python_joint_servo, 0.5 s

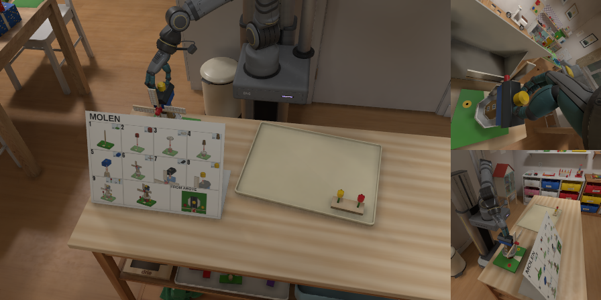R joints -37 16 -88 106 30 39 -23, 407 -289 234, -1 1 -100, 76 -65 -1, 31, tips 13 17 104, 20 61 105, 5 61 105. Torso joints 497. Base. Camera 1363 127 1055, -65 -15 -75, -17 98 -5
arm.servo_j([-0.646, 0.283, -1.533, 1.854, 0.531, 0.686, -0.393])
arm.gripper.move(0.031)
arm.move_thumb(0.013, 0.017, 0.104)
arm.move_index(0.020, 0.061, 0.105)
arm.move_middle(0.005, 0.061, 0.105)
torso.move(0.497)
base.move(0.000, 0.000, 0.000)

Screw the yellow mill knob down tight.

arm.servo_j([0.227, 0.437, -0.911, 1.504, 1.003, 1.367, -1.639])
arm.move_thumb(0.012, 0.017, 0.104)
arm.move_index(0.020, 0.062, 0.105)
arm.move_middle(0.005, 0.060, 0.105)
torso.move(0.498)
